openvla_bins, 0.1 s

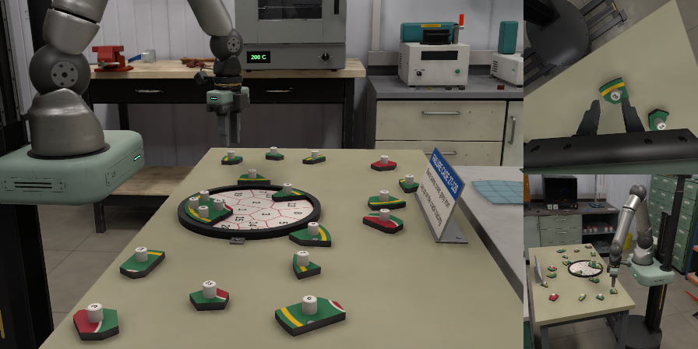R -76 -84 1341, 2 96 28, 54 -24 81, 32. Base. Camera 354, -2 -96 -28

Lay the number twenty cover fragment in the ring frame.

128 129 130 128 128 128 74 128 128 128
